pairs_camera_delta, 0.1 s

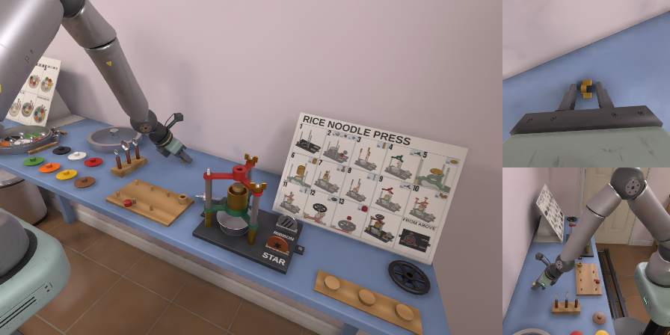R -248 -38 941, 35 47 81, 73 41 -55, 36. Base. Camera 490, 9 -85 -51

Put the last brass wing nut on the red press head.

position x=+0 y=+0 z=+0 rotation rx=+0.1 ry=+0.0 rz=-0.1
